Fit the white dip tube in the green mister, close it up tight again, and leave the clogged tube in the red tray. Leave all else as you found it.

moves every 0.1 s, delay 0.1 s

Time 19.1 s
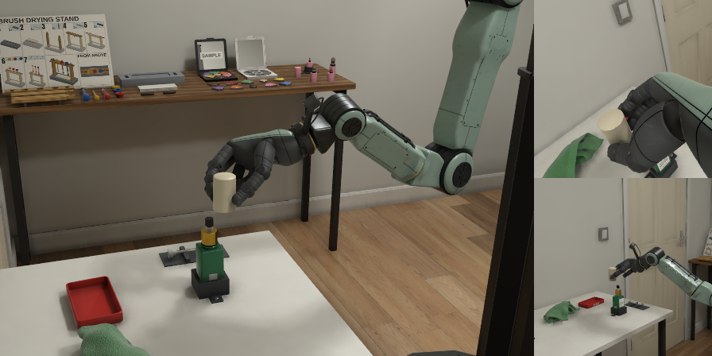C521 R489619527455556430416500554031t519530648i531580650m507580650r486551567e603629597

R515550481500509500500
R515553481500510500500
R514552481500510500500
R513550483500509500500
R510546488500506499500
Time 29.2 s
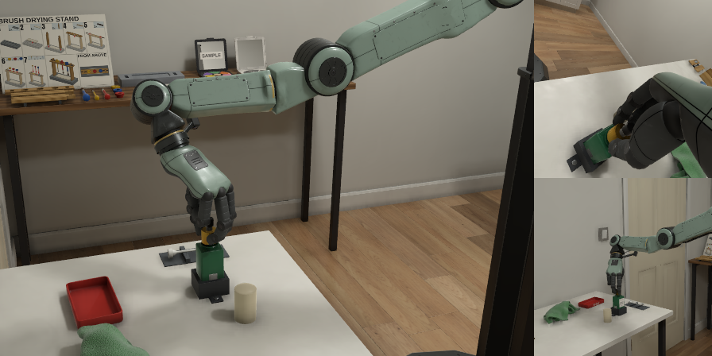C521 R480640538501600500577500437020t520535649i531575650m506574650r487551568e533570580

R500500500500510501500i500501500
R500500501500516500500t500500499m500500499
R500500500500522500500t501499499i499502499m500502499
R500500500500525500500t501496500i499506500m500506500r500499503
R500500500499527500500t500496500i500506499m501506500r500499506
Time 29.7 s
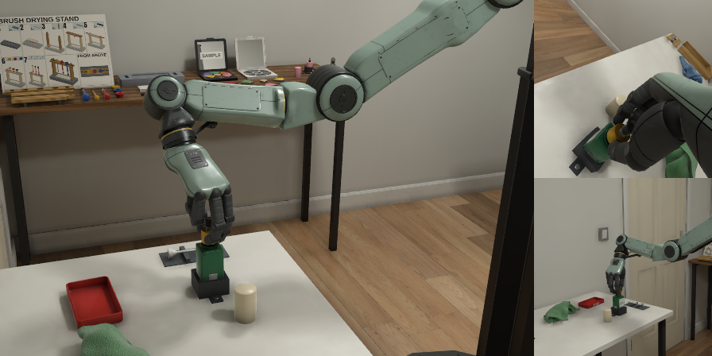C521 R480640538500600500555501417026t520532648i530578650m506577649r487551568e540585584

R501501501499531500500t499499501i501503500m501504501r500499506
R501501500500533500500i501500500m501501500r500499507
R500500500500536500500r500499506
R500500500500539500500t500501500i500499500r500499505
R501501500500540500500
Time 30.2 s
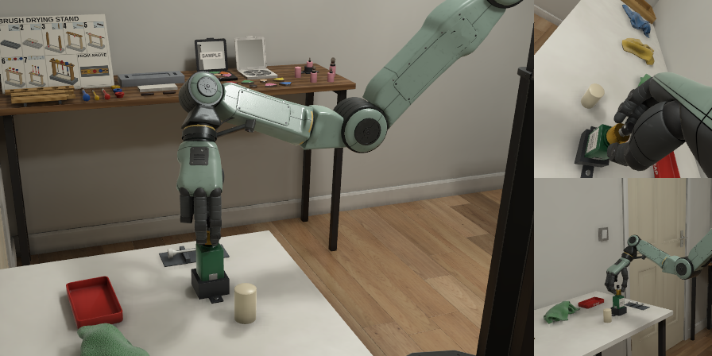C521 R480640538500600500496500400032t520530649i531582650m508581650r487549578e554603590

R501501499500539500500r500499501
R500500500500538500500
R500500500500538500500
R500501499500538501500
R500501499501537501500
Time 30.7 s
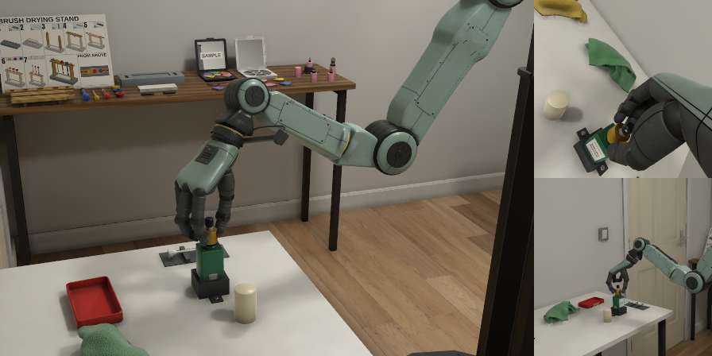C521 R480639538501600499429500429032t520531649i531581650m508581650r487548580e570615591

R500500500501537500500
R500500500501537500500
R500501500501537500500
R500501499501537500500
R500501499501538500500
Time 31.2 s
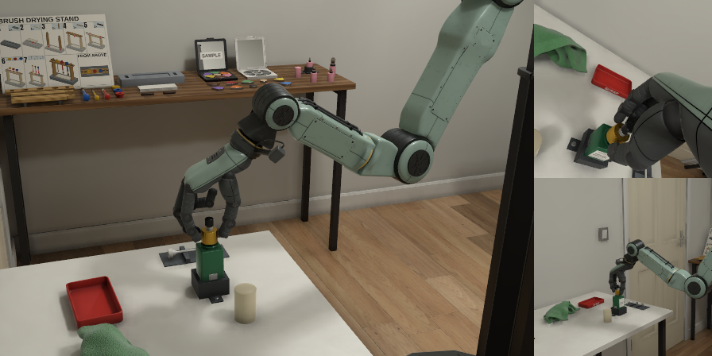C521 R480640538500600499400500492032t520531649i531581650m508581650r487548580e578618585

R500501499501539500500
R500501499501539499500
R499500499501540499500
R500500500502541499500
R500500500502541499500
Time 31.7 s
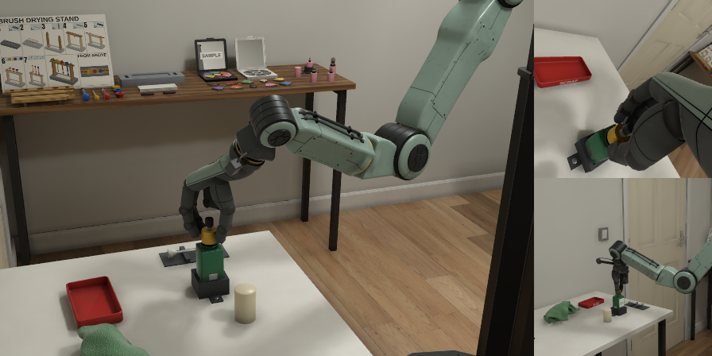C521 R480640538499600499422500562032t520531649i531581650m508581650r487548580e573611574

R500499499501533499500
R500499500501516499500
R501499501501504499500
hold
hold
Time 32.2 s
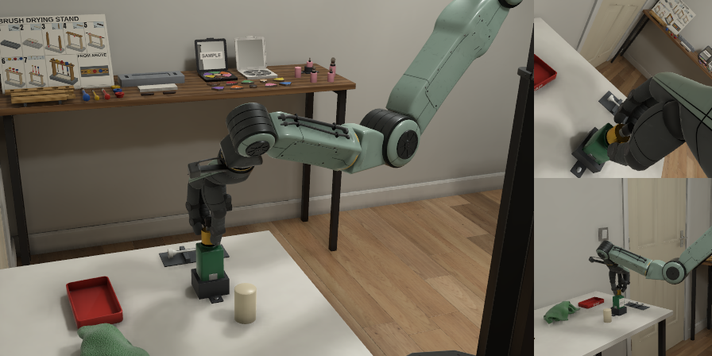C521 R480640538500600500451500587032t520531649i531581650m508581650r487548580e565602565

R500501499500497500500t500504500i500497500m501498500
R499501499500495500500t500505500i500495500m501496500
R500500500500492500500t500505500i500495500m500496500
R500499501500489500500t500500499i500495500m500495500
R500500501500477500500t500499500i500498500m500495500
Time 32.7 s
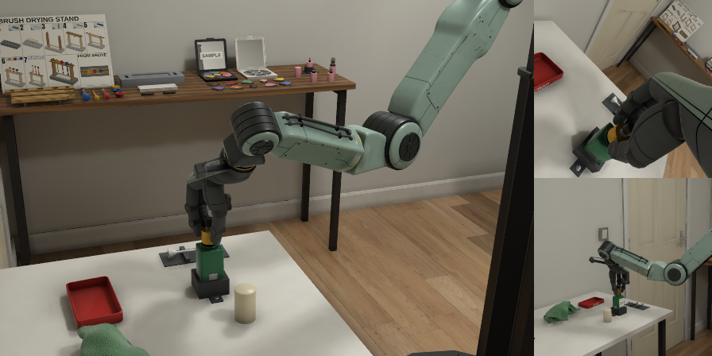C521 R480640538500600500442500582024t520534649i531577650m508578650r487548580e566603566

R500500500499465500500t499503499m500500499
R501500500499460500500t500511498i499497499m500499499r500500498
R501500500500460500500t501518496i499493498m500496498r500500496
R500500500500460501500t501519495i499491497m499493498
R499500500499460501500r500500496
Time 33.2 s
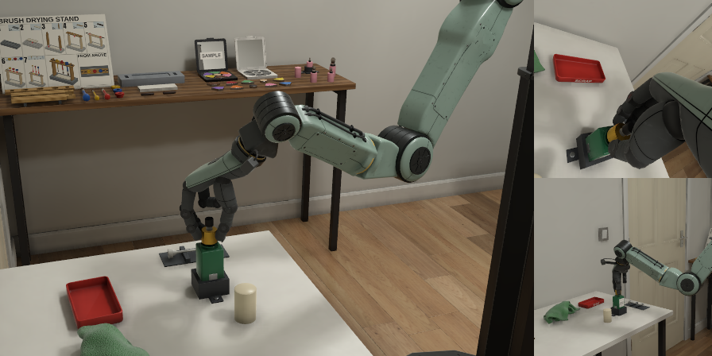C521 R480640538501600501404500529022t520535649i531576650m508576649r487548577e575614577

R499500501499461500500t501518495i498490497m500492497r500500497
R499500501500462500500r500500497
R499500500499463500500r500501497
R500500500499463500500
R500500500499463500500r500501497
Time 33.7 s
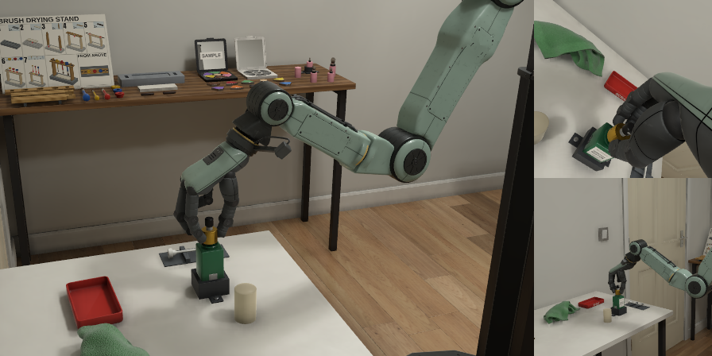C521 R480640538500600500410500457021t520535649i531575650m508576649r487549572e577618587

R499500500499463499500
R499500500500462499500r500501497
R500500500500461499500
R500500500500460499500
R500500500499459499500r500502499
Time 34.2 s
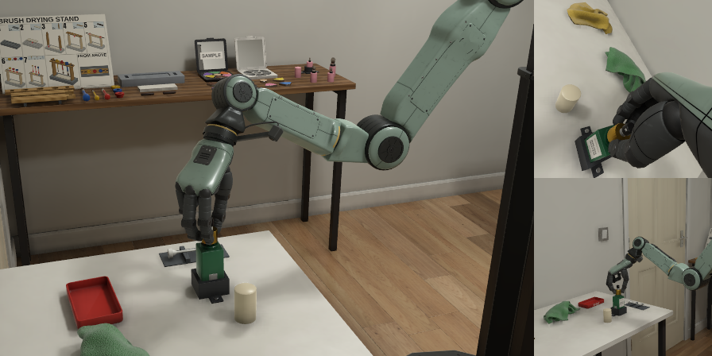C521 R480640538500600501461500408021t520535649i531575650m508576649r487550568e566613591

R500500500499460499500
R500499500500461500500
R500499500500463500500
R500500500500466500500
R500500500500469500500
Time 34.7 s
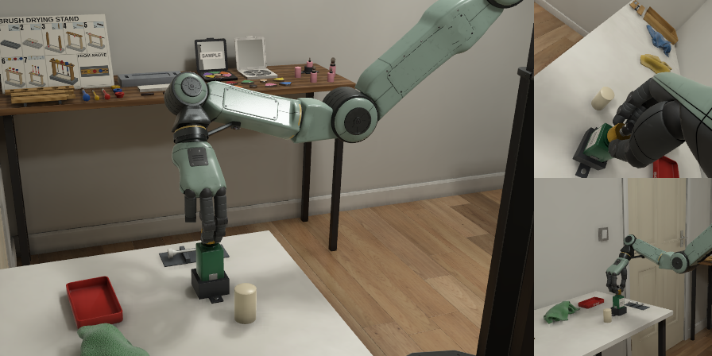C521 R480639538500600500533500405021t520535649i531575650m508575649r487552567e548597589

R500499500500473500500
R500500500500478500500
R500500500500481500500
R500500500501482500500t501516495i499492497m500494498
R501500500501484500500t500513497i499493498m500496499
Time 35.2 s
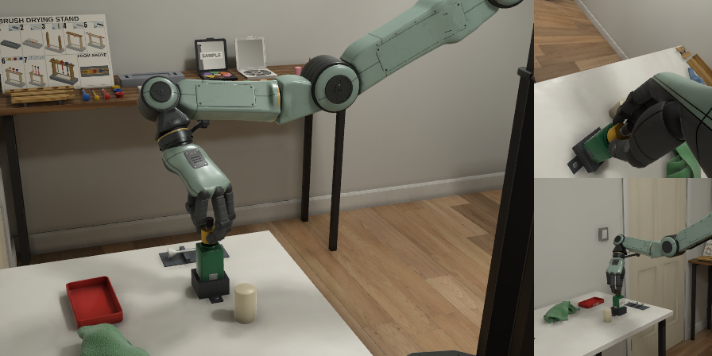C521 R480639538500600499571500430021t520535649i531575650m508576649r487552567e537579583

R501499500500491500500
R500499500500497500500t501515496m500495498
Rt501514496
hold
R500500500500501500500t501509498i499495499m500497499
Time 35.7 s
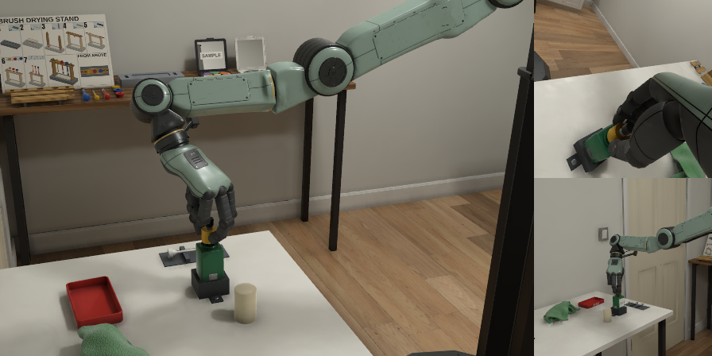C521 R480639538500600500579500439021t520535649i531575650m508576649r487552567e533570580

R501500500500503500500t500502500i500499500m500499500
R501500500500506500500t500499500i500501500m500501500
R501500500500508500500
R500500500500511500500t500500499i500501500m500501500
R500501500500518500500t501500500i500501500m500501500
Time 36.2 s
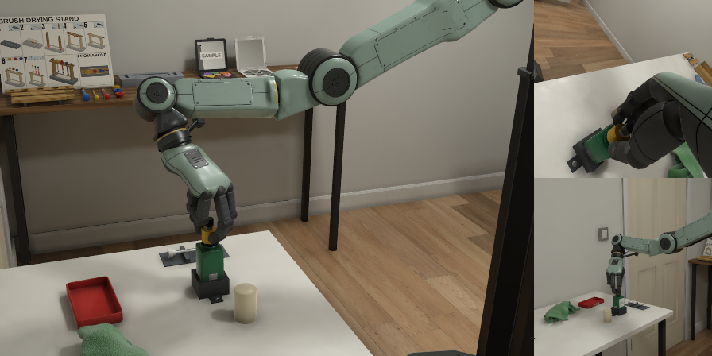C521 R480639538500600500572500431025t519533649i531577650m508577650r487552567e535576581

R500500500500523500500t500497500i500504500m500504500
R501500501499525500500m500503500
R500500500499529500500
R500501500500532500500t501500500r500498505
R500500500500534500500t500501500r500496508
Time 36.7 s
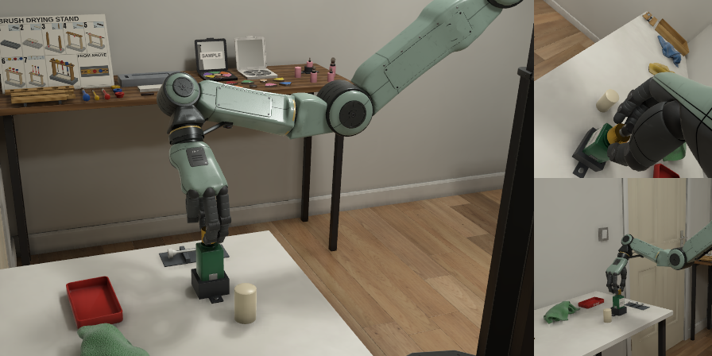C521 R480639538500600500532500405031t519530649i531581650m508580650r487552567e545593588

R500500500500537500500m500501500r500497508
R500500500500540500500r500499507
R501501500500540500500
R501501500500539500500r500500503
R500500500500538501500
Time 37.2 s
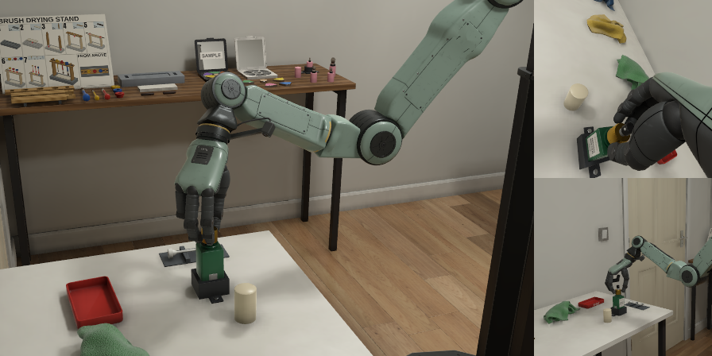C521 R480639538501600500461500408031t519531649i531581650m508581650r487549578e562610592

R500500499500538501500
R500501499500537500500
R500501500501537500500
R500501500501537500500
R500500499501537500500
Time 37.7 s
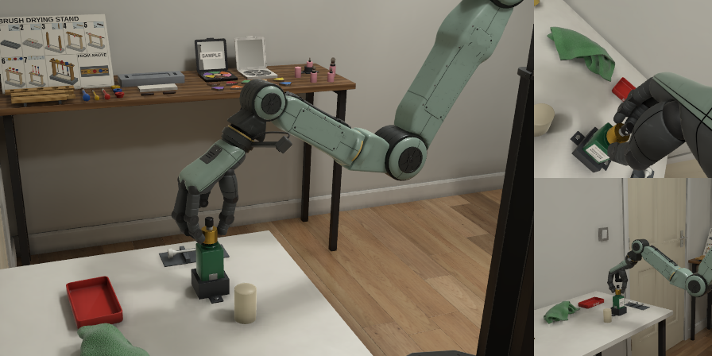C521 R480639538500600499410500456031t519531649i531581650m508581650r487548579e575617589

R500500499501537500500
R500501499501538500500
R500501499501538500500
R500500499501539500500
R500500500501540499500
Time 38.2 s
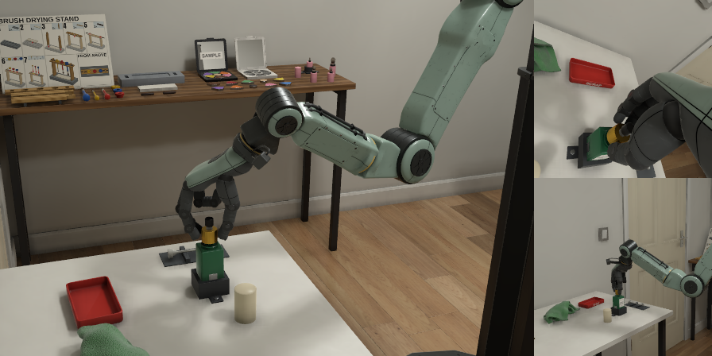C521 R480639538500600499403500526031t519531649i531581650m508581650r487548579e577616580

R500500500501540499500
R500500499502541499500
R500500499502540499500
R500499499501528499500
R500499500501512499500
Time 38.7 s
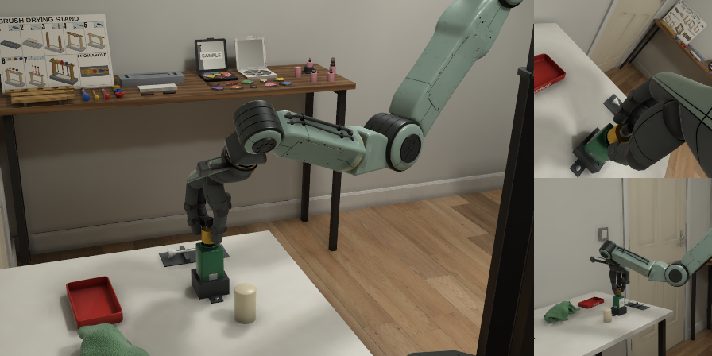C521 R480639538499600500447500584031t519531649i531581650m508581650r487548579e567604567

R501500501
hold
hold
hold
R500500500500498500500t500503500i500497500m500498500
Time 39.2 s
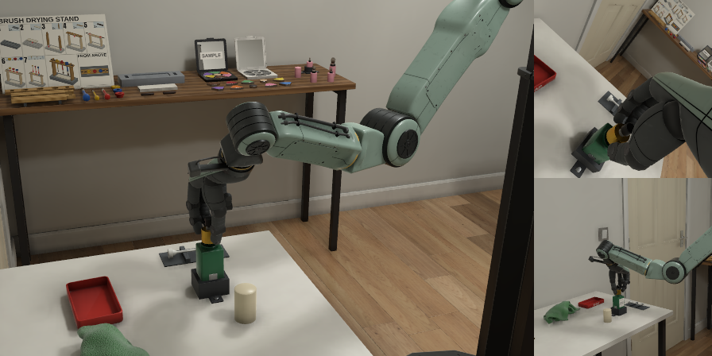C521 R480639538500600500451500587031t519531649i531581650m508581650r487548579e565601565

R500500500500495500500t500506500i500494500m500495500
R500500500500492500500i500494500
R500500500500488500500t500500499i499495500m500495500
R500500501500477500500t500502499i499498499m500499500
R500500500499466500500t500509498i499495498m500498499r500500499
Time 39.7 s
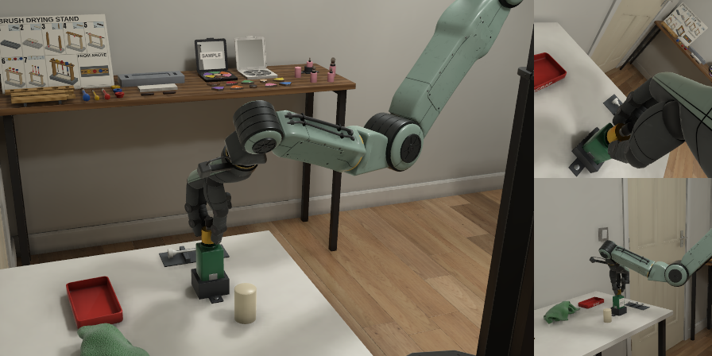C521 R480639538500600500437500578024t520533649i531576651m508576650r487548579e567604567

R500500500499460500500t501517496i499492497m500495497r500500496
R500499501500459500500t501520495i499490498m499493497
R500499501500460501500i499491497r500500496
R500499501499460501500r500500497
R500499501499461500500t500518495i498491497r500500497
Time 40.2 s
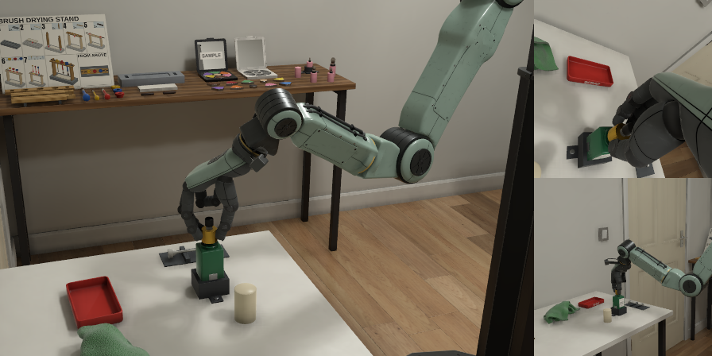C521 R480639538500600501401500515021t520536649i531575650m507576649r487549575e576615579

R499499501499462500500r500501497
R499499501499462500500
R499499501499463500500r500501497
R499499500499463500500
R499499500499462500500t499517495r500501497
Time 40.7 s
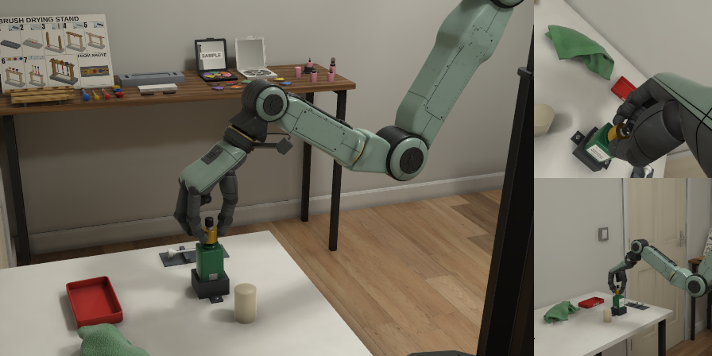C521 R480639538500600500416500446021t520536649i531575650m507576649r487550570e575618589

R499499500499461500500
R499499500500461500500
R499499500500460499500r500501499
R499499500499459499500
R499499500499460499500
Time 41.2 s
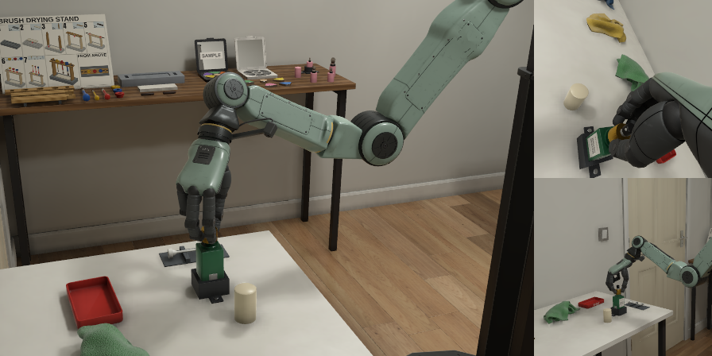C521 R480639538499600501475501403020t520536649i531575650m507576649r487551567e563610591

R499499500500461499500
R499499499500463499500
R499499499500465499500
R500499499500468499500
R500499499500472500500
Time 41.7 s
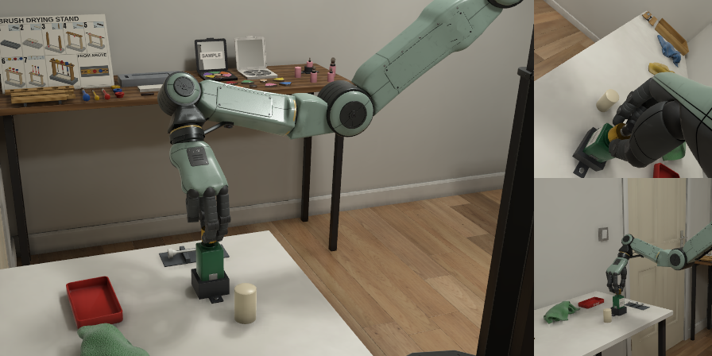C521 R480639538500600500543500410020t520536649i531575650m507576649r487551567e545594588

R500499499500477500500
R500499499500480500500
R500499499501481499500
R500499499501484499500
R500499499500491500500
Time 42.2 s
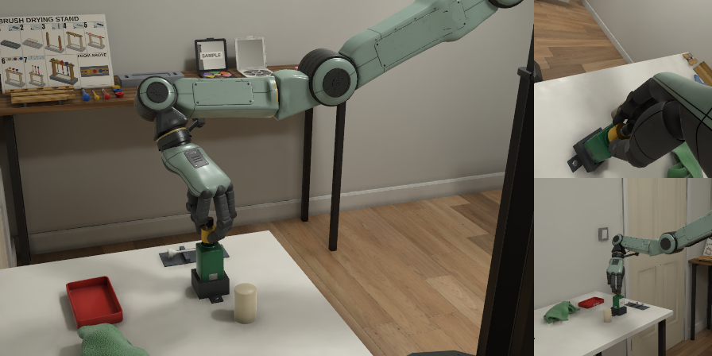C521 R480639538500600500576500434020t520536649i531575650m507576649r487551567e535576582

R500499499500497500500
hold
hold
R500499499501503500500t499510497i499494498m500496498
R500499499500505500500t500502500i500499500m500499500
